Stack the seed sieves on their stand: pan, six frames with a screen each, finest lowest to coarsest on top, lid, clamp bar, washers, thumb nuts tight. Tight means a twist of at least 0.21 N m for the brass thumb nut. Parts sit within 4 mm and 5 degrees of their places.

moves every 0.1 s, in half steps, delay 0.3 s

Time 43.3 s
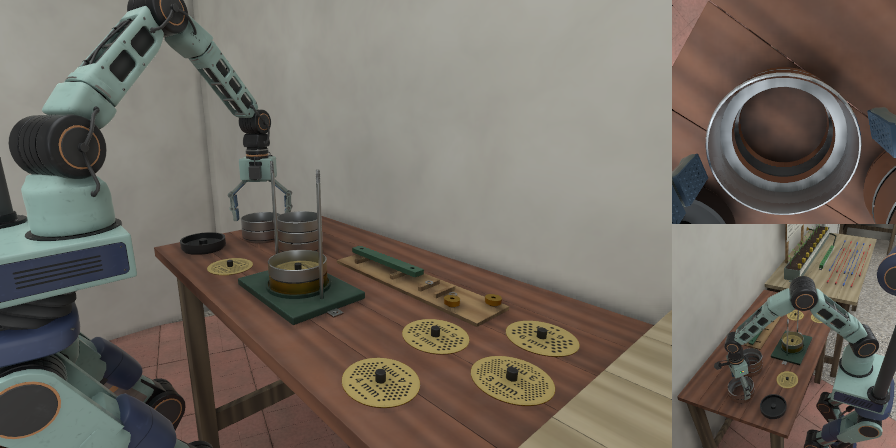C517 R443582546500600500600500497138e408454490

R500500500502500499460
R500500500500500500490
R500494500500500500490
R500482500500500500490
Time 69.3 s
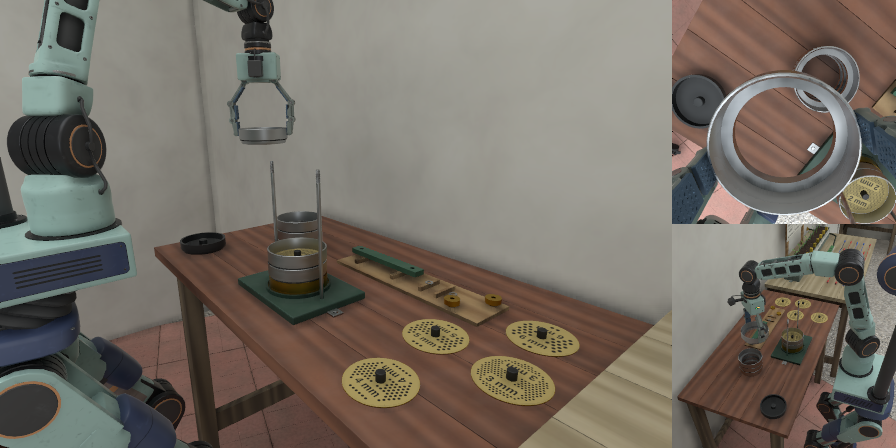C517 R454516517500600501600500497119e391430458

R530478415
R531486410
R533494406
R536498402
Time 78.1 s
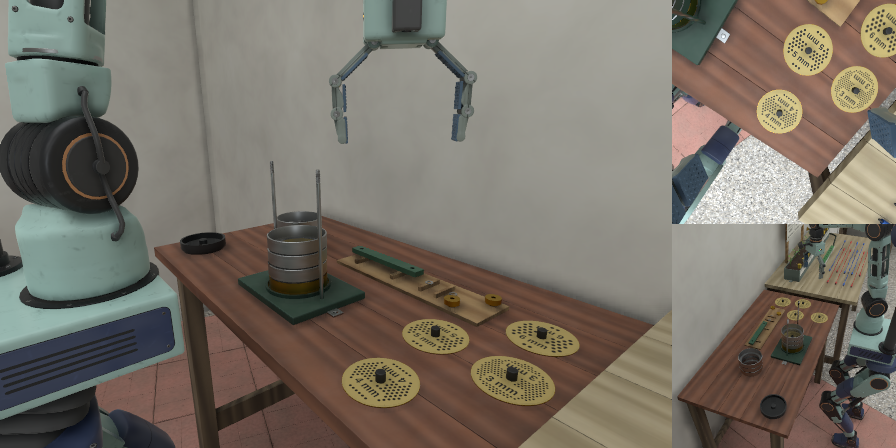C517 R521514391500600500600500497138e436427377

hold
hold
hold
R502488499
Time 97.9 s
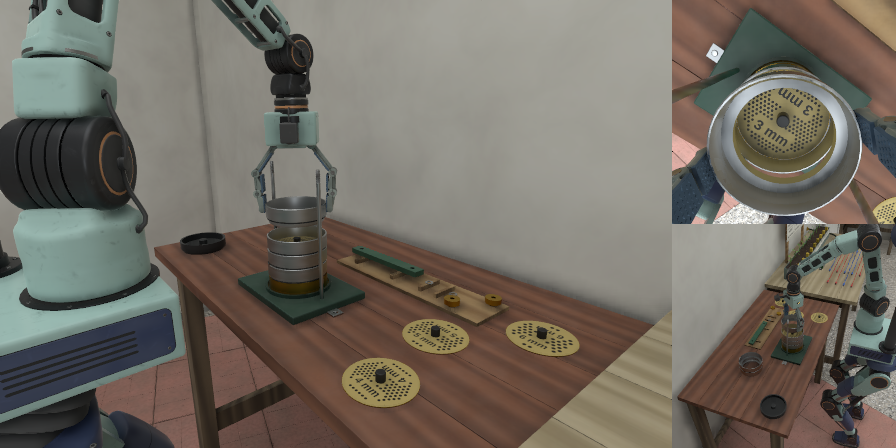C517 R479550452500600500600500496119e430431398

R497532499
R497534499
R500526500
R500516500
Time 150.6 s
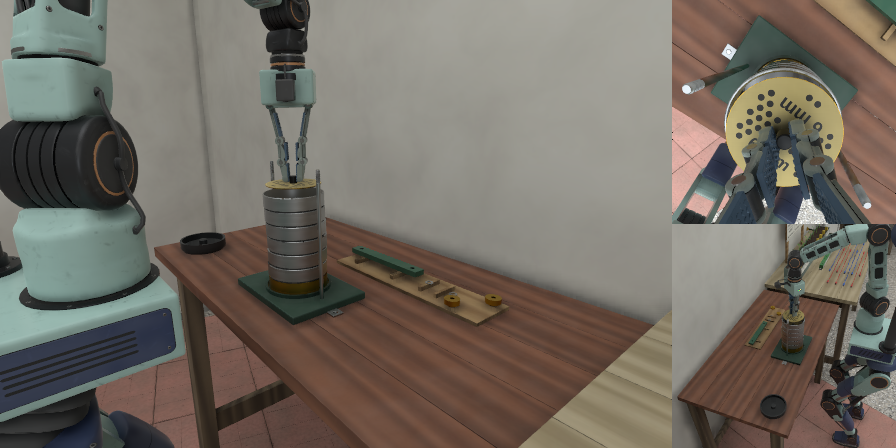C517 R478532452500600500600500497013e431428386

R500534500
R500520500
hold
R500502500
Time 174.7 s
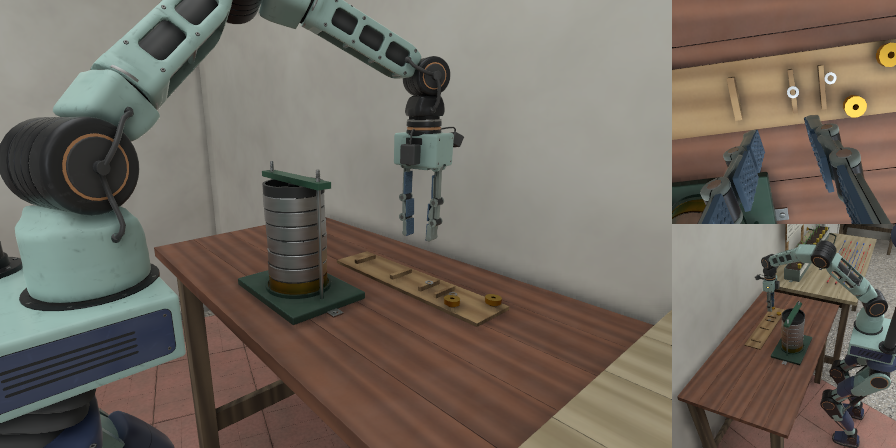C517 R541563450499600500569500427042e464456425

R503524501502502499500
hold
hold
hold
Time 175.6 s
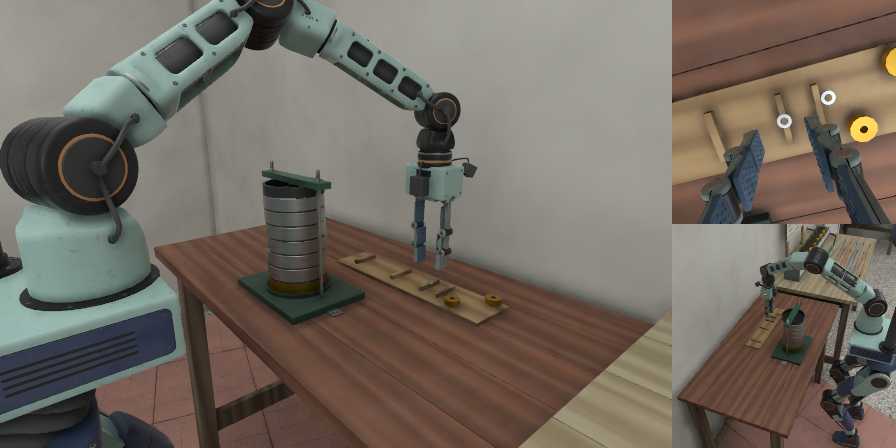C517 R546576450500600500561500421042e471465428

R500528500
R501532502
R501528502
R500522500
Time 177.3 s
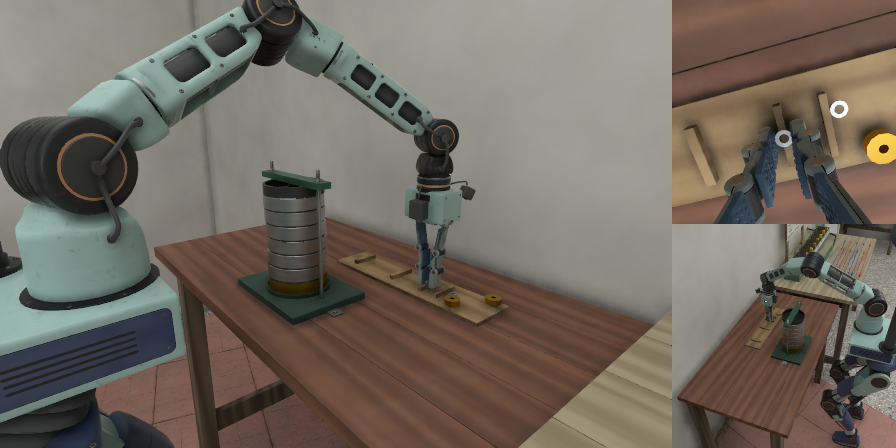C517 R546588450500600500561500421015e473471431

R494452501
R483434503
R463420509
R443418514
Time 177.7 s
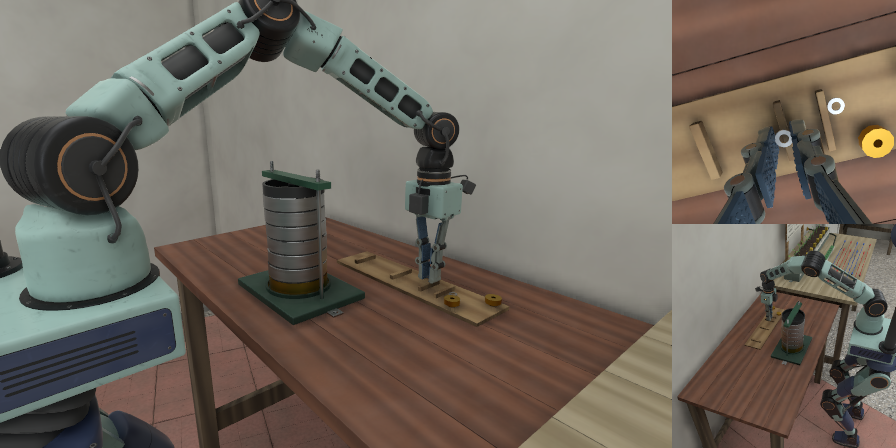C517 R546584450500600500561500421015e472470430

R428420517e428444491
R425422519
R425424519
R426426518
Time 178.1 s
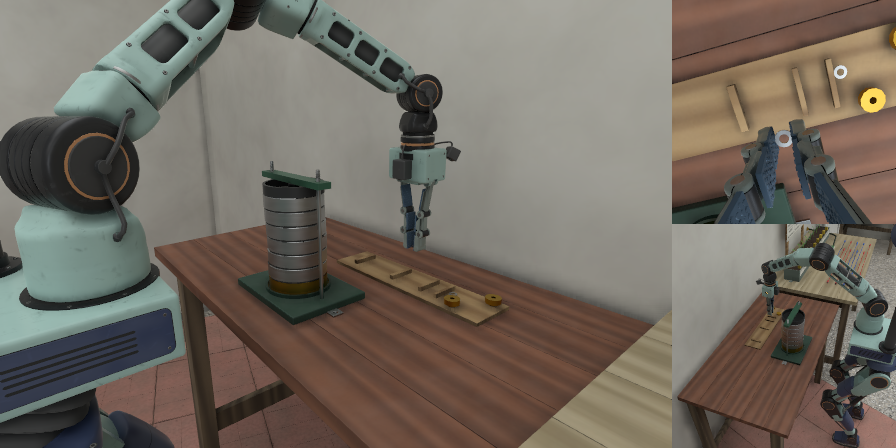C517 R536566452500600501561500421015e463458427

R425424519
R423422520
R425424519
R425424519
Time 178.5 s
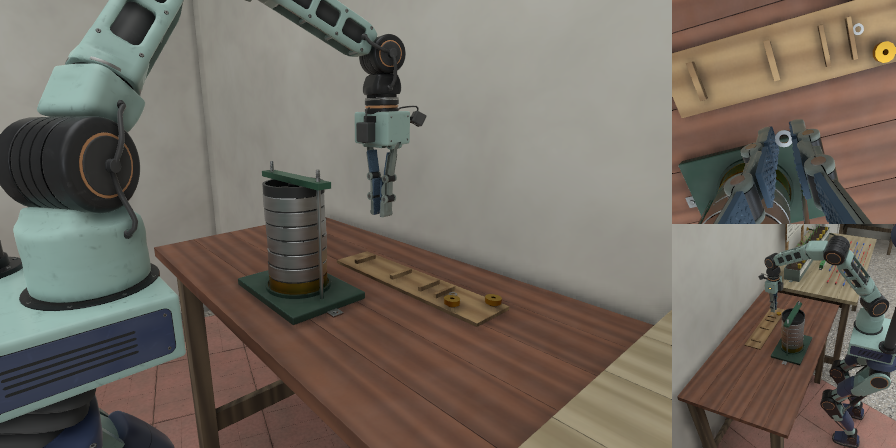C517 R519549456500600501561500421015e447446422

R423424520e452470457
R421426521
R417432521
R415438522
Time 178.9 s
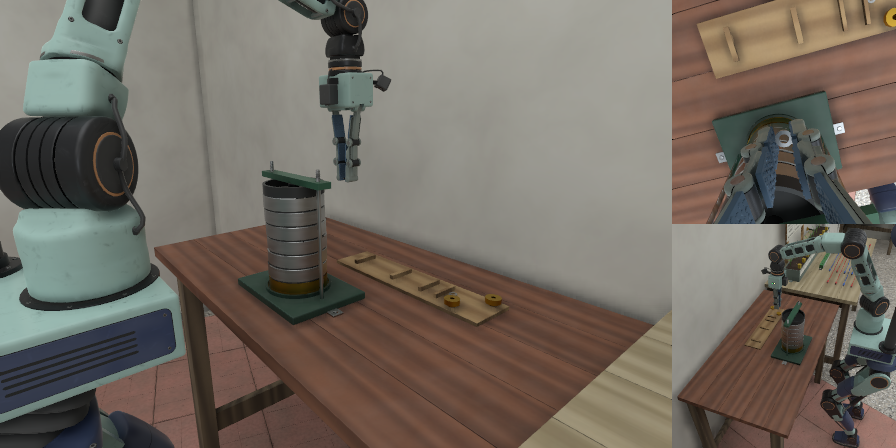C517 R502532460500600500561500421015e435437411

R415452522
R413466523
R418486520
R427504519
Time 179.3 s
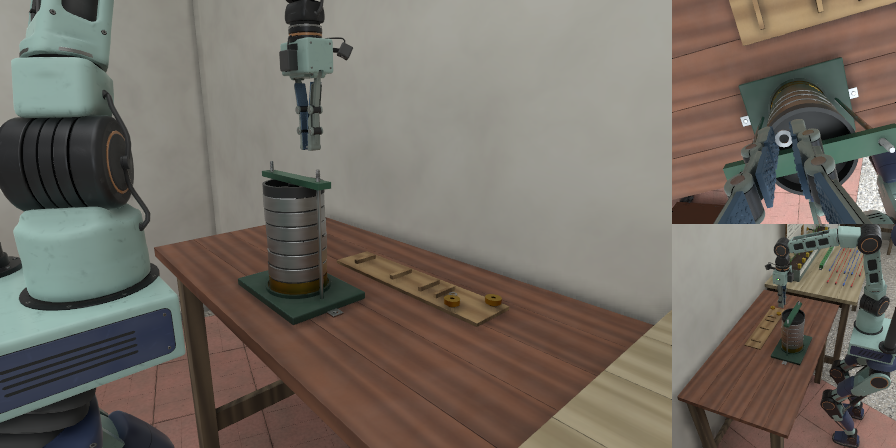C517 R484517464501600500561500421015e427431400

R448516516
R474520507
R491514501
hold
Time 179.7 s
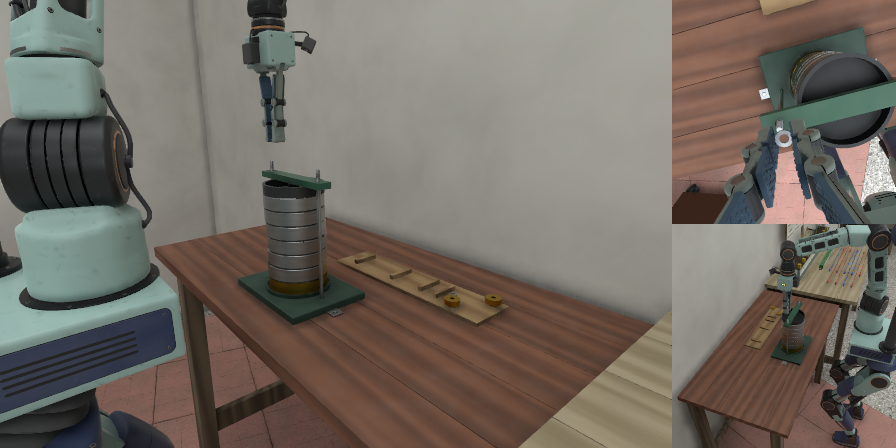C517 R467515468500600500561500421015e424429393

hold
hold
R503506501
R503514501
R503524498
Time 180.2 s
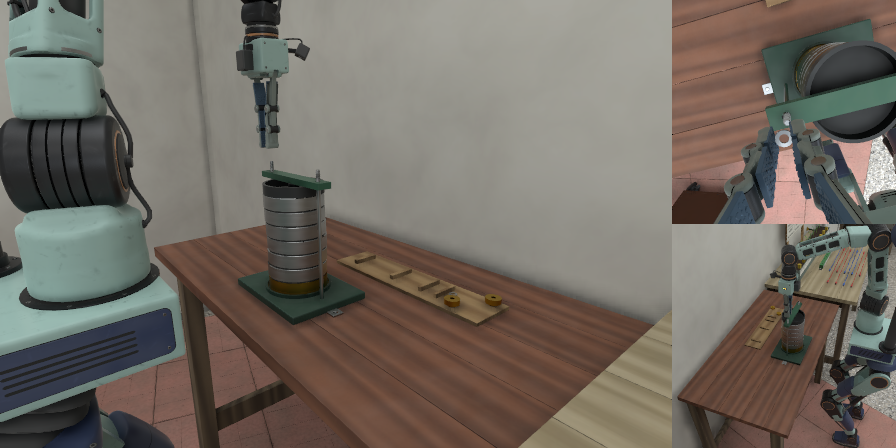C517 R465518469500600500561500421015e423429393

R503530498
R502526499
R500518500
hold
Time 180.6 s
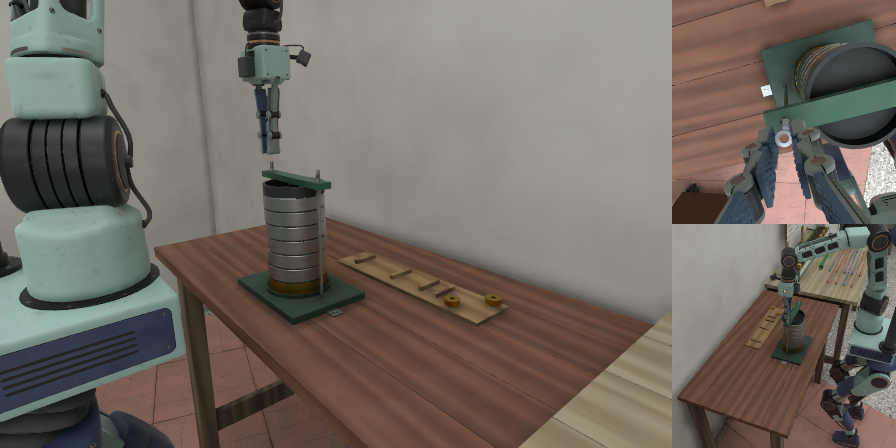C517 R465521468500600500561500421015e423429394

hold
hold
R501504497
R501510497
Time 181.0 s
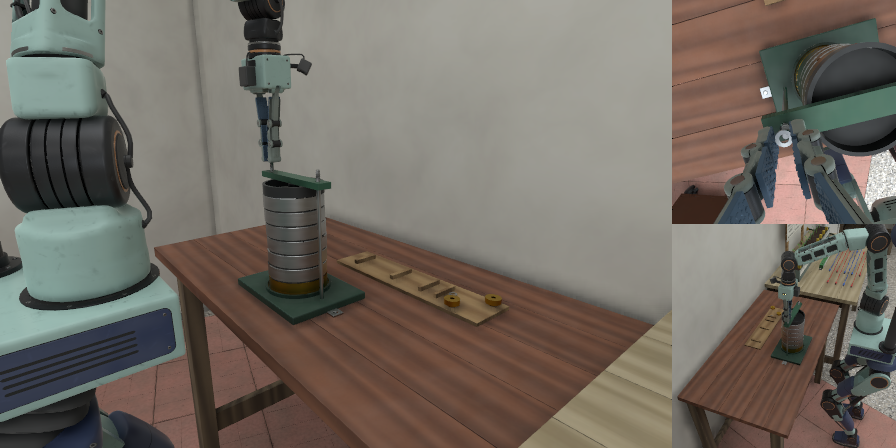C517 R465525468500600500561500421015e423430395

R501512497
R500514500
R500518500e492504510
R500518500
R500512500
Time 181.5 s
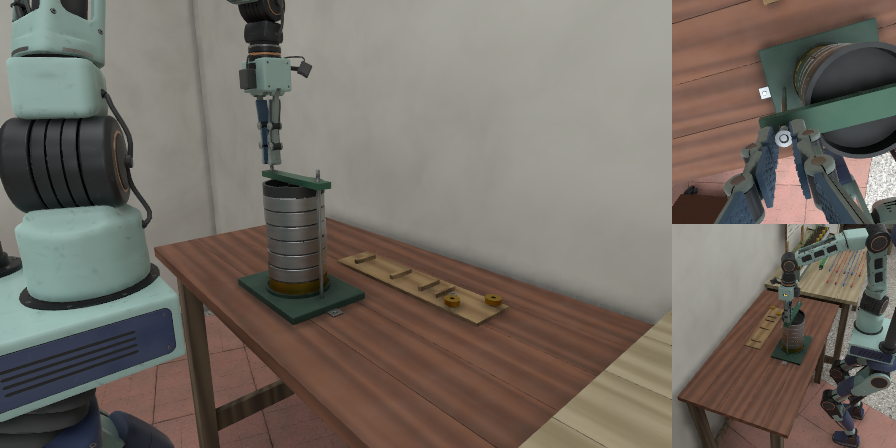C517 R466526468500600500561500421015e423430395

hold
R500500500
hold
R500500500500500500517
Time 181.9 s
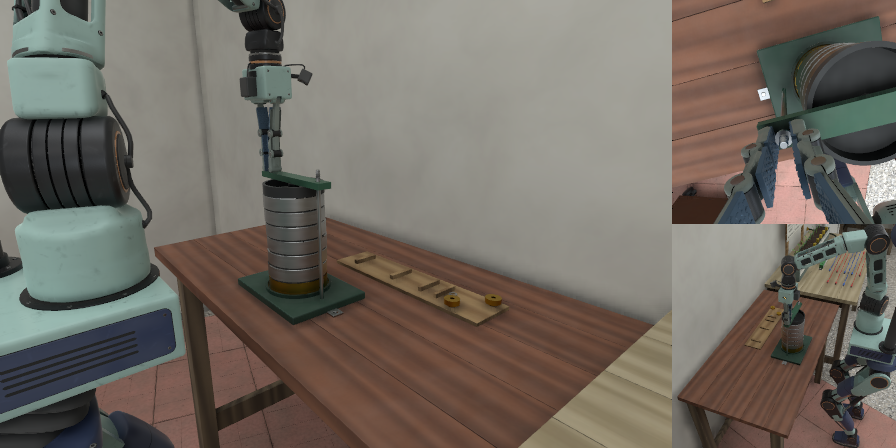C517 R466530468500600500561500421015e422430397

hold
hold
hold
hold
hold
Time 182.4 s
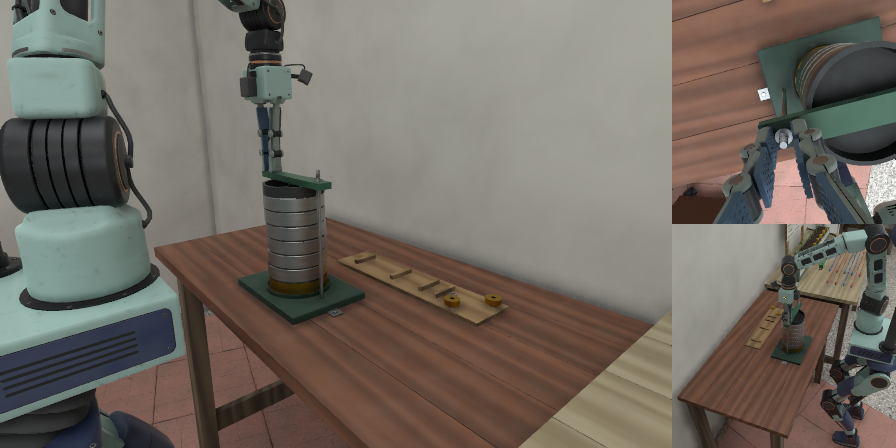C517 R466530468500600500561500421021e422430397

R500500500
R500490500
R502476499
R507452496
R516438495
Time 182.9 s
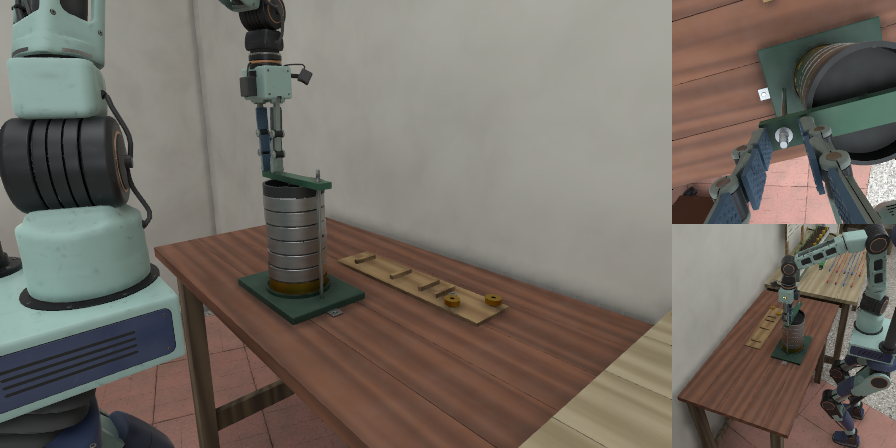C517 R466529468500600500561500421031e422430397

R530442491
R542456488
R559478482
R572498476
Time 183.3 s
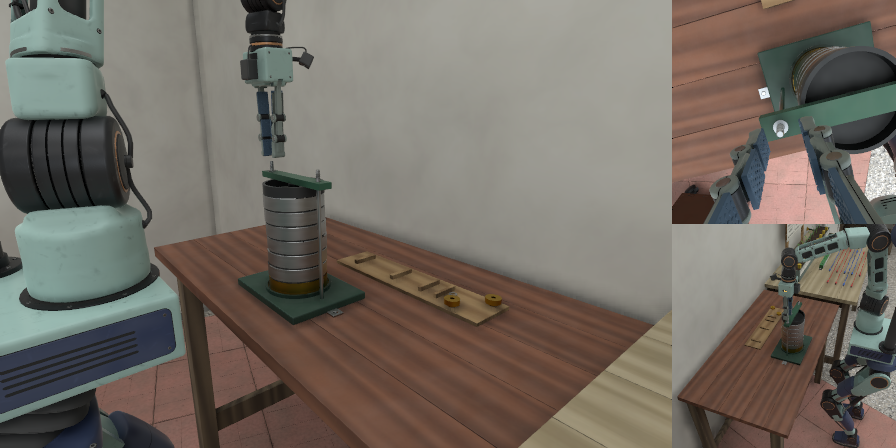C517 R467520467500600500561500421032e423429394

R582518473
R587532474
R587544474
R586552472e526520550
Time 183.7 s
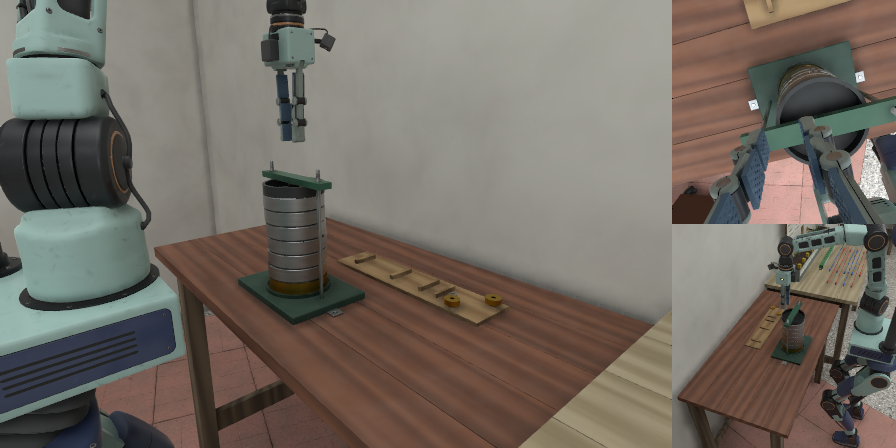C517 R480514464500600500561500421032e426430395

R585558473
R580560476
R578560475
R580562476
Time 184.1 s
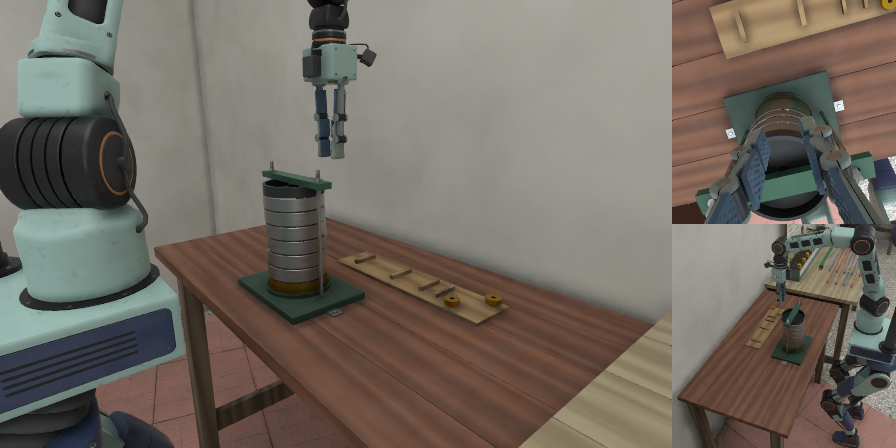C517 R499524458499600500561500421032e432434406

R578564477
R577566476
R577564476
R580564476
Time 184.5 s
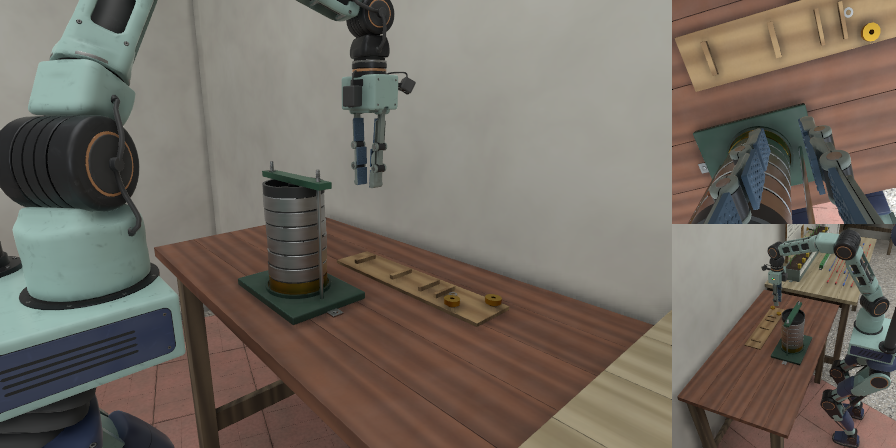C517 R517537453499600500561500421032e442441416

R578564477
R578564475501500497500e563554517
R575564477
R572564479
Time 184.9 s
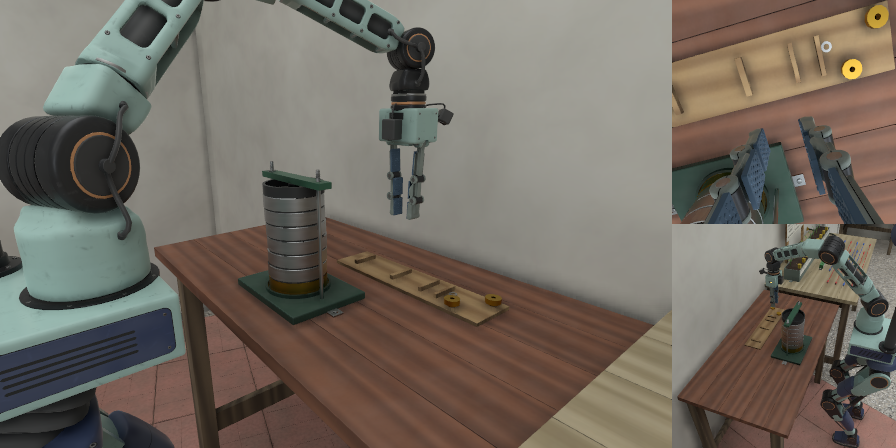C517 R534552447499600500561500421032e457450422

R558568483
R536568489
R517550497
R504532500
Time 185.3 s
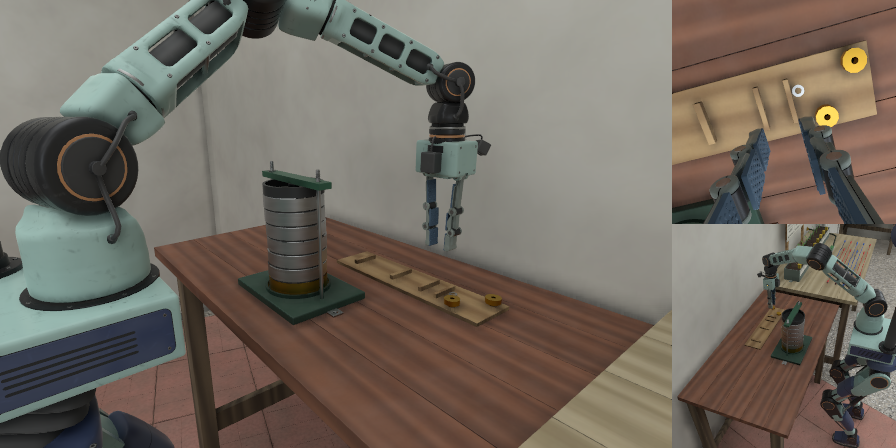C517 R551566442499600499561500421032e472463425

R501514502
hold
hold
hold
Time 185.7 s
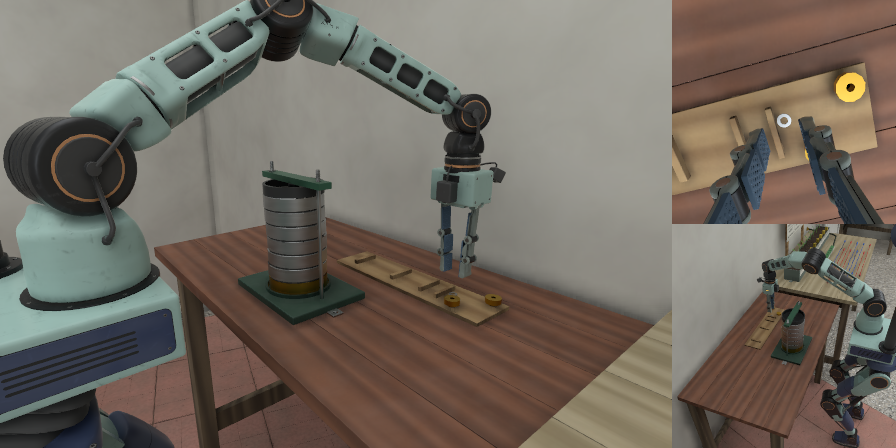C517 R556578441499600500561500421032e478470426

hold
R504506510500500500490
R507512519
R509522525
R511530529
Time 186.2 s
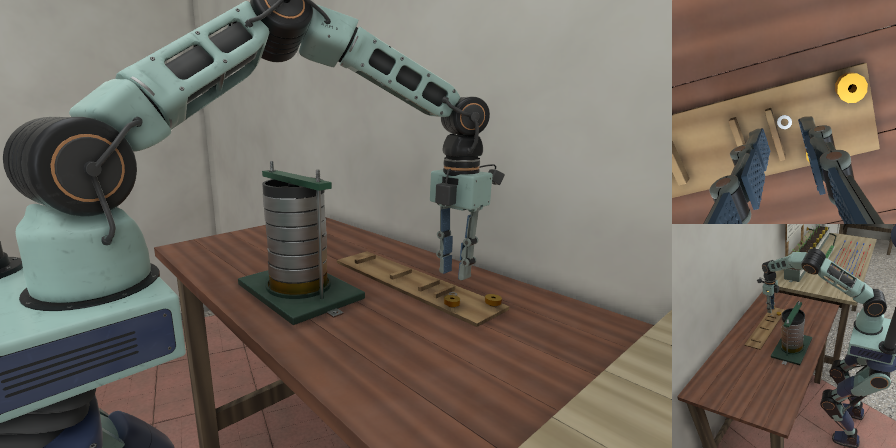C517 R556578441500600500561500421032e478470426

R507536519
R504536507
R500526500
R500516500
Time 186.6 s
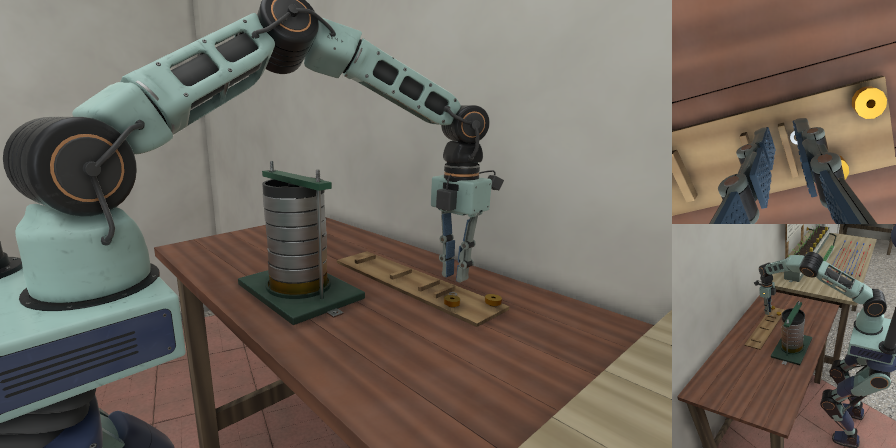C517 R558583446500600500561500421022e481476428

R500508500
hold
hold
R492504495
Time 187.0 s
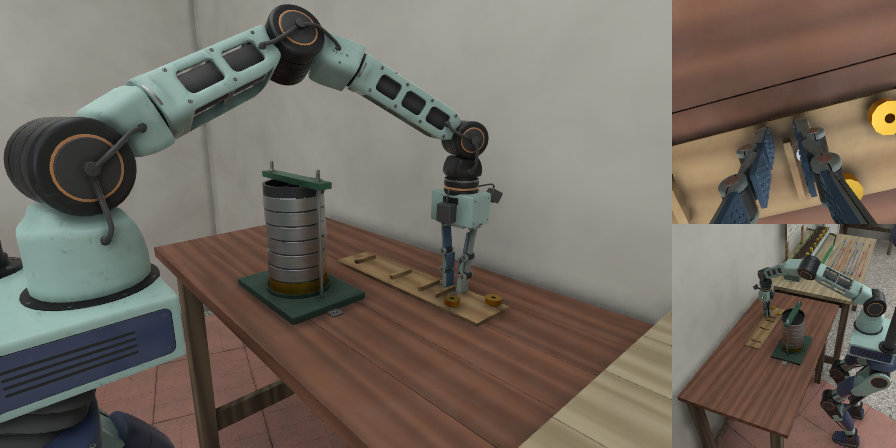C517 R558589447500600500561500421022e482479428

R483502492e485488507
R476502489
R475504487
R474504485
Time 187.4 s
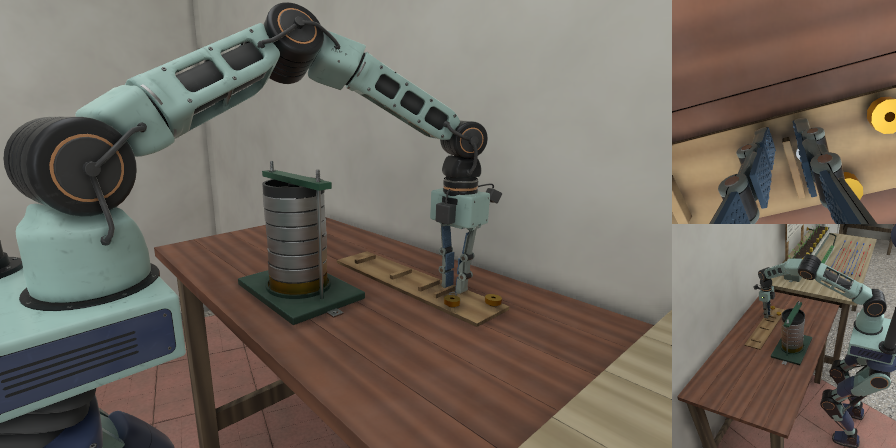C517 R557589446500600500561500421022e482478428

R476504484
R475504483
R477504482
R478504483
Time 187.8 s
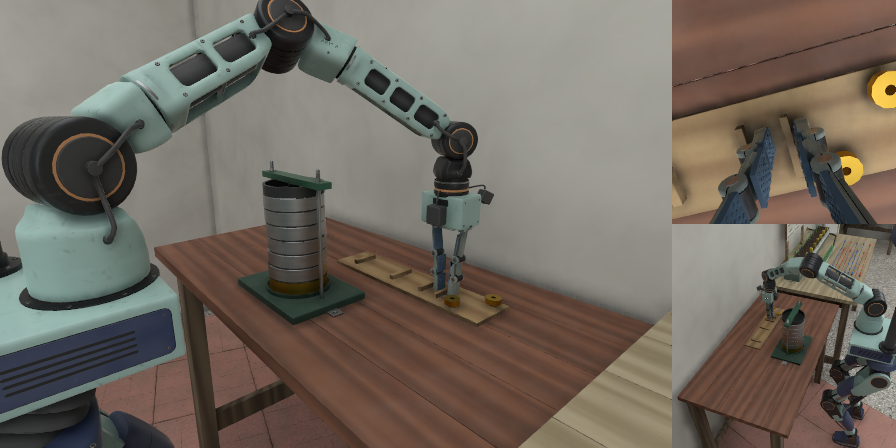C517 R553589444500600500561500421022e478474429

R479504485
R484504489
R488504491
hold
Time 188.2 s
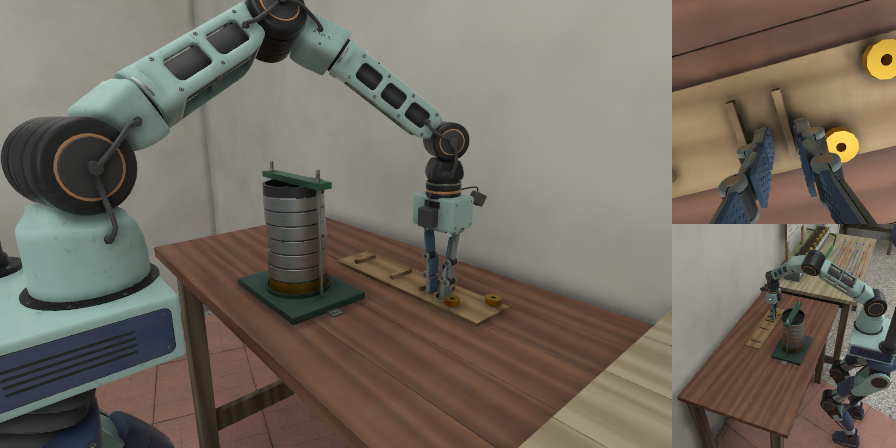C517 R548589440500600500561500421022e476470428

hold
R499504498
hold
hold
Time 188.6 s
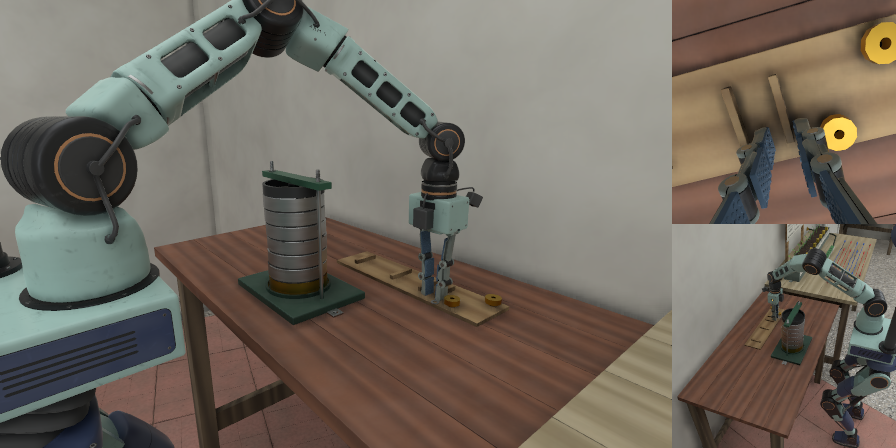C517 R546589439500600500561500421022e474468428

R499504498
hold
R496504498
hold
R496504498
R498504497
R498504497
hold
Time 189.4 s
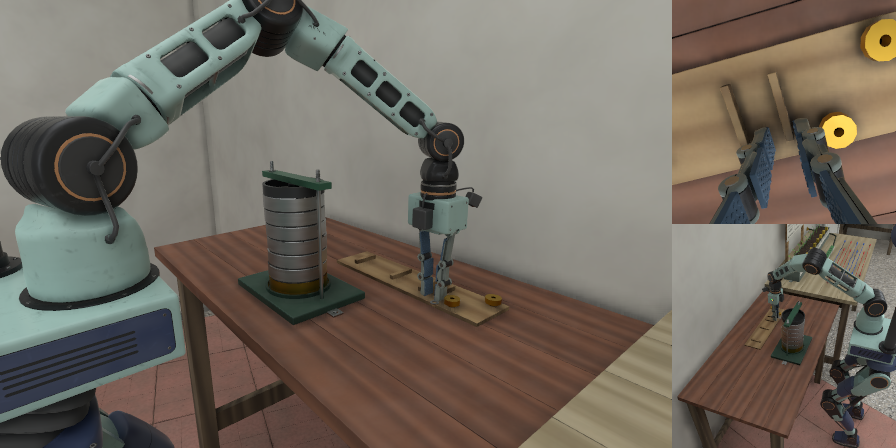C517 R546589438500600500561500421022e474468428

hold
hold
R498504497
hold
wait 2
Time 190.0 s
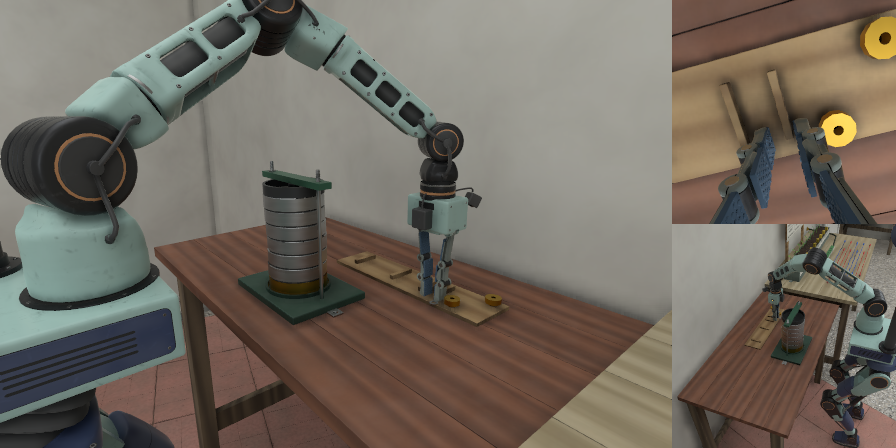C517 R545589438500600500561500421022e474468427

R503500501500500500504
R505494504
R507480503
R503468501
R495472489
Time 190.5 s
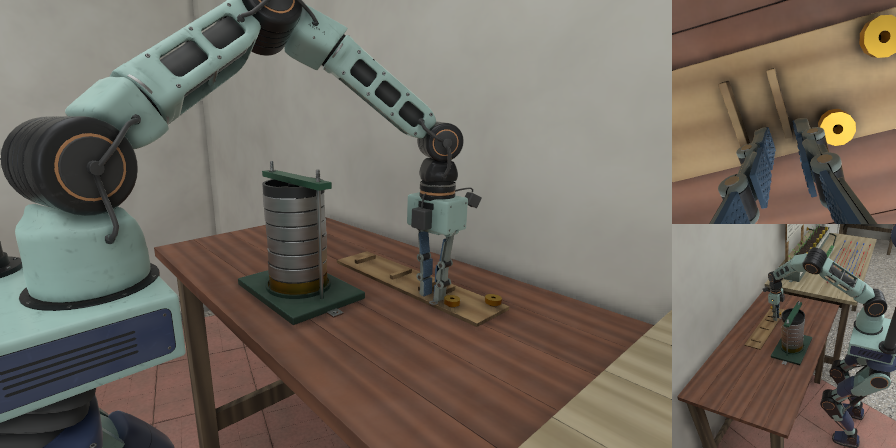C517 R545589438500600500561500421023e474468427

R488486477
R482498467e489484493
R479500463
R484506470
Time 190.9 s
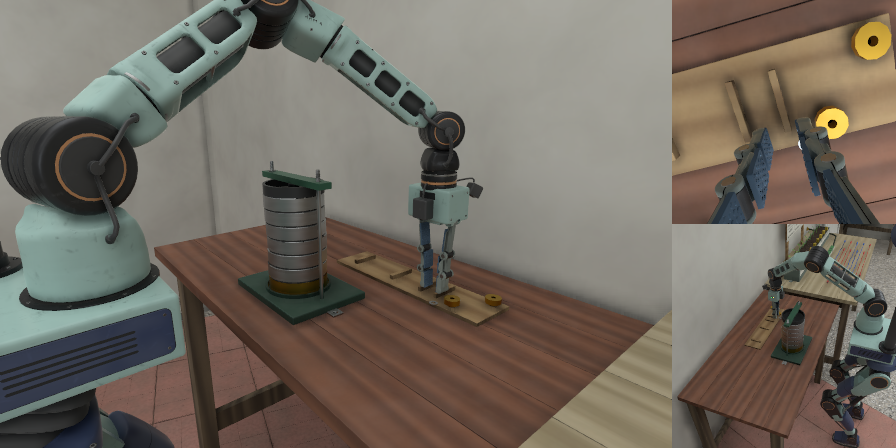C517 R545584437500600500561500421026e473465426

R489512479
R494520490
R498522497
R500514500
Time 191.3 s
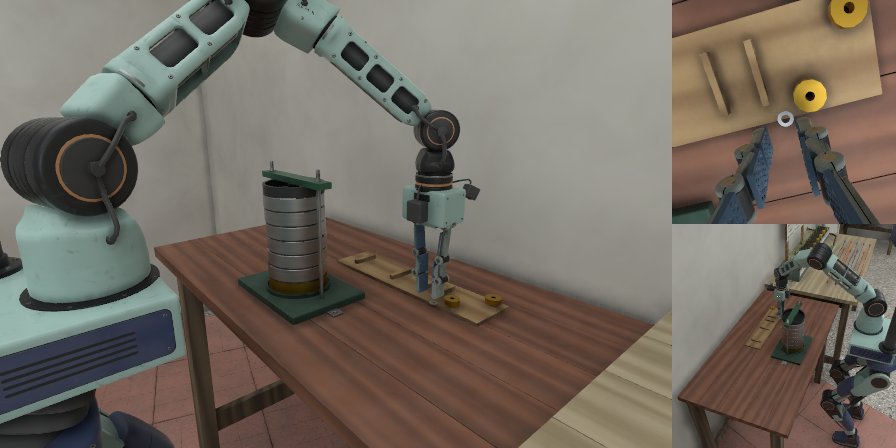C517 R542584430500600500561500421026e471461424

hold
hold
R500500500
R500502500
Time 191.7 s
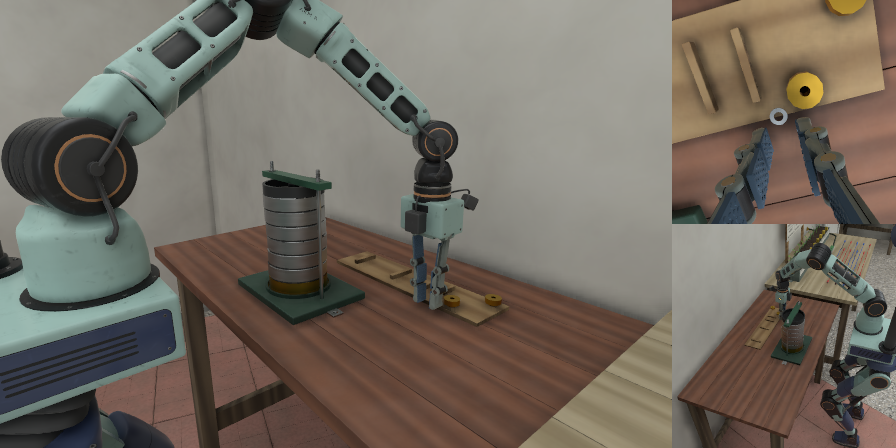C517 R541588429500600500561500421026e472462424

R500508500
R502514499
R506514501
R508510505
R503506505
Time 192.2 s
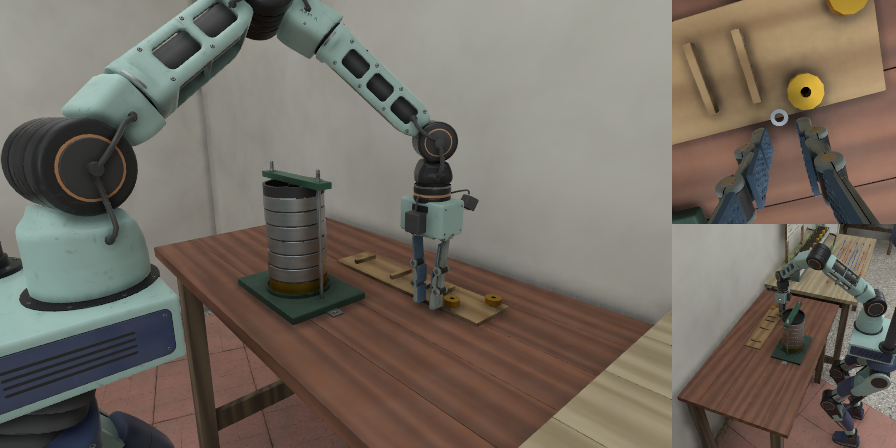C517 R541588429500600500561500421026e472463424

hold
hold
hold
R501500502500500500486
